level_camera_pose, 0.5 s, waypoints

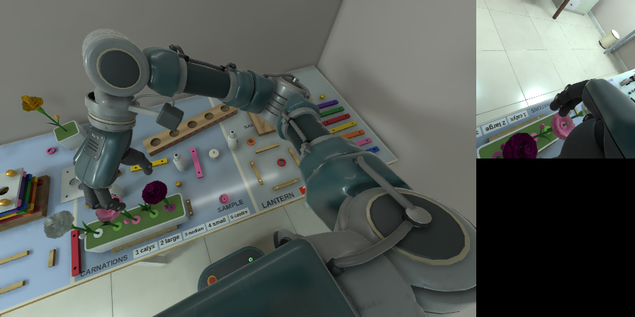R -205 356 141, -2 100 1, -53 0 -85, 64, tips 15 7 125, 24 86 126, 7 86 126, -9 40 66, -21 39 59. Base. Head -26 60. Camera 619, 0 87 49, 100 0 0
R449589285498600501447500415064t500500500i500500500m500500500r500500500l500500500 B500500500 E500500

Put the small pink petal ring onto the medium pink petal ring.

R477594294499600501448500415064
